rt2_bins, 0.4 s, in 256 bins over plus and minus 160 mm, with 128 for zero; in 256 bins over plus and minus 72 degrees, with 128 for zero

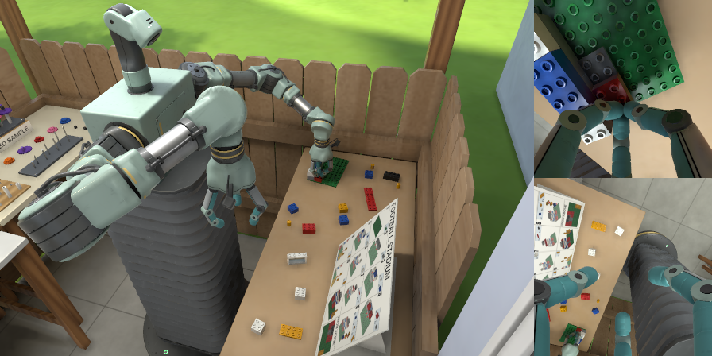R 380 -273 481, 0 0 -100, -98 17 0, 60, tips 0 -38 146, 33 19 147, -33 19 146. L 439 431 41, 0 0 -100, 99 -11 0, 1, tips 0 9 146, 7 -4 146, -5 -5 144. Base. Camera 619 -758 1014, -25 73 -64, 96 29 -5

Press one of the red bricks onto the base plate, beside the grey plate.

0 128 128 128 128 128 128 147 128 128 128 128 128 128 128 128 128 128 128 123 128 128 128 247 128 128 128 128 128 128 126 128 129 128 128 128
